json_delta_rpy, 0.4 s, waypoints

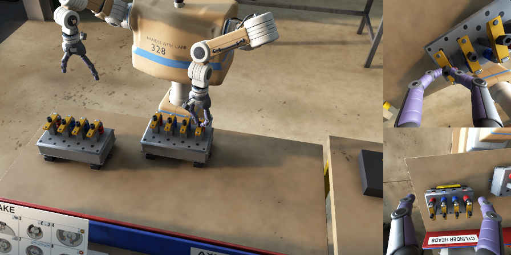R 324 -306 298, 0 0 -100, 0 100 0, 126, tips 0 -74 146, 0 74 147. L 314 189 183, 0 0 -100, -35 -94 0, 8, tips 0 11 145, 0 -14 145. Base. Camera 1322 510 1142, -69 -24 -68, -34 94 1

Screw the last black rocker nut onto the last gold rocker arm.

{"right": {"position": {"x": 0.3, "y": 0.0, "z": 0.1}, "rotation": {"roll": -0.1, "pitch": 0.0, "yaw": 0.0}, "thumb": {"thumb_x": 0.0, "thumb_y": 0.1, "thumb_z": 0.0}, "index": {"index_x": 0.0, "index_y": -0.1, "index_z": 0.0}}, "left": {"position": {"x": -0.5, "y": 1.9, "z": -0.2}, "rotation": {"roll": -0.2, "pitch": -0.1, "yaw": -51.9}, "grip": 0.00, "thumb": {"thumb_x": 0.0, "thumb_y": -39.7, "thumb_z": -30.1}, "index": {"index_x": 0.0, "index_y": 53.7, "index_z": -49.5}}, "base": {"forward": 0.1, "left": 0.2, "turn_left": 0.0}}
